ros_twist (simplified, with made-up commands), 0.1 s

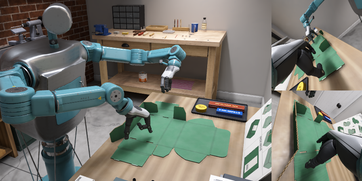R 580 -109 39, 0 0 -100, 65 76 0, 60, tips 16 -6 124, 16 95 127, 6 43 75. L 577 207 73, 2 -27 -96, -2 96 -27, 27, tips 16 -18 107, 16 -76 108, 6 -43 74. Base. Camera 922 -822 563, -40 82 -40, 90 43 -4

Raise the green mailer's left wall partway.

right_twist: {linear: {x: 0.001, y: 0.003, z: -0.067}, angular: {x: 0.00, y: 0.01, z: -0.04}}
right_gripper: {position: 0.060}
right_thumb: {thumb_x: 0.000, thumb_y: 0.000, thumb_z: 0.000}
right_index: {index_x: 0.000, index_y: 0.000, index_z: 0.000}
right_middle: {middle_x: 0.000, middle_y: 0.000, middle_z: 0.000}
left_twist: {linear: {x: 0.000, y: 0.017, z: -0.163}, angular: {x: 0.07, y: 0.03, z: 0.01}}
left_gripper: {position: 0.027}
left_thumb: {thumb_x: 0.000, thumb_y: 0.000, thumb_z: 0.000}
left_index: {index_x: 0.000, index_y: 0.000, index_z: 0.000}
left_middle: {middle_x: 0.000, middle_y: 0.000, middle_z: 0.000}
cmd_vel: {linear: {x: 0.000, y: 0.000}, angular: {z: 0.00}}
